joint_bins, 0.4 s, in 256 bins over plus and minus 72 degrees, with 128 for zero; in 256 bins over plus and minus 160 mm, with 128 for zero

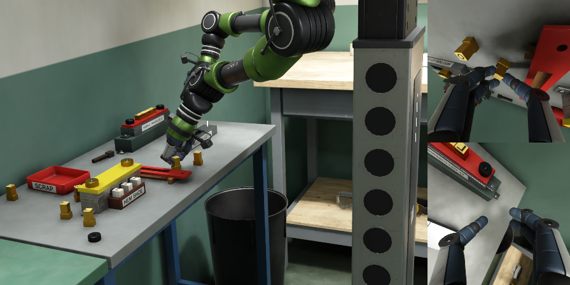R joints 16 1 86 26 -88 25, 542 -297 111, 56 -9 -82, 50 -75 43, 37, tips 0 -28 145, 12 27 147, -12 26 146. L joints -29 -18 89 -38 -57 -42, 403 87 39, 46 -38 -80, 25 92 -30, 6, tips 0 14 145, 12 -13 147, -12 -5 146. Torso joints 833. Base. Camera -311 1343 519, 41 -86 -30, -91 -41 -6

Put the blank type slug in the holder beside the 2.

128 128 128 128 128 128 75 128 128 128 128 128 128 128 128 128 127 128 131 129 126 125 0 128 127 127 128 130 128 128 128 128 128 128 128 128
